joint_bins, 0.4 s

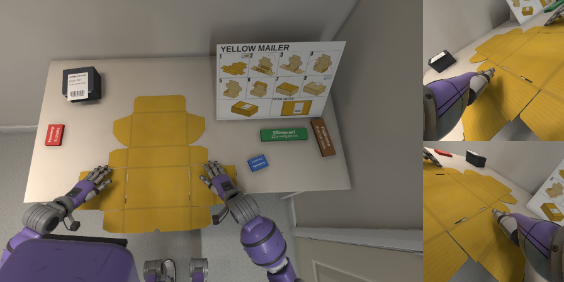R joints 23 38 -7 131 39 -77 18, 399 -184 794, -9 14 -99, 96 29 -5, 30, tips 56 104 74, 26 144 97, 4 154 101, -18 145 97. L joints 18 43 3 128 48 -73 11, 397 238 794, -9 -14 -99, -96 28 5, 30, tips 55 -104 74, 27 -143 97, 4 -154 101, -18 -145 97. Torso joints 388. Base. Camera 284 -152 1721, 32 -2 -95, -4 -100 1

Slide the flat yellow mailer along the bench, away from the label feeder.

126 128 129 130 128 128 129 68 128 128 128 128 128 128 128 128 128 128 128 127 125 128 130 130 128 128 128 70 128 128 128 128 128 128 128 128 129 128 128 128 128 128 128 128
